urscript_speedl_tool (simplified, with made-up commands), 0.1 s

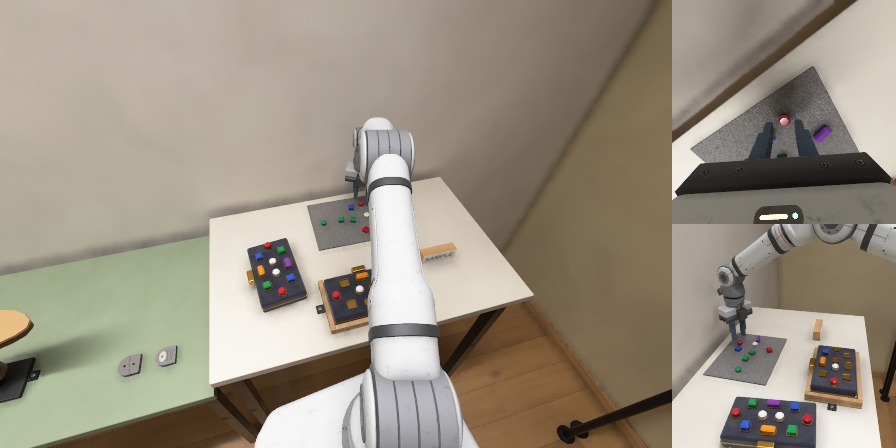R 89 729 817, 0 100 1, 97 0 -25, 30. Base. Camera 778, 0 73 68, 100 0 0

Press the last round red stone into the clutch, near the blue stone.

speedl(in_tool([0.000, 0.000, 0.000, 0.00, 0.00, 0.00]), a=5)
rq_move(186)
set_base([0.000, 0.000, 0.00])
